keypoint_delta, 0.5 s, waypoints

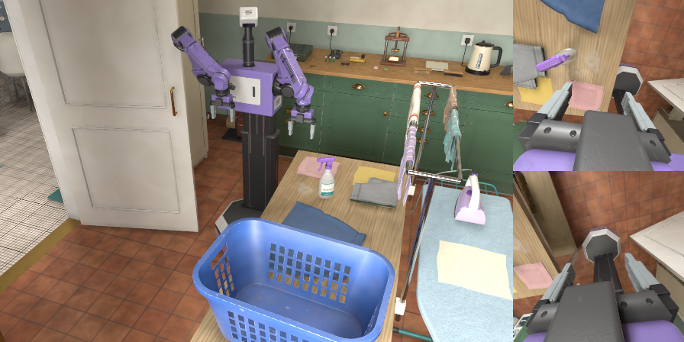R -173 912 1979, 0 100 0, -93 0 38, 94. L 205 916 1800, 0 100 0, -93 0 38, 94. Base. Camera 2032, 0 53 85, 100 1 0

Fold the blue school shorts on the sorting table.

R501501496500500502500500502 L501502496500499502500500502 B575499492
